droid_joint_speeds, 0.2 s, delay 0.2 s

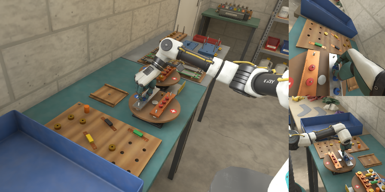R joints 12 62 83 92 -78 -59, 423 -492 82, 1 0 -100, 61 79 0, 4, tips 16 33 124, 17 58 125, 7 45 63, -10 43 55, -22 42 50. Torso joints 396. Base. Camera 252 235 598, 19 -81 -56, -95 -30 12

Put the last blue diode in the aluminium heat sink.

[-0.05, 0.13, 0.12, 0.11, 0.03, 0.10, 1.00, 0.000, 0.000, 0.000, 0.000, 0.000, 0.000, 0.000, 0.000, 0.000, 0.000, 0.000, 0.000, 0.000, 0.000, 0.000, 0.000, 0.000, 0.000, 0.00]
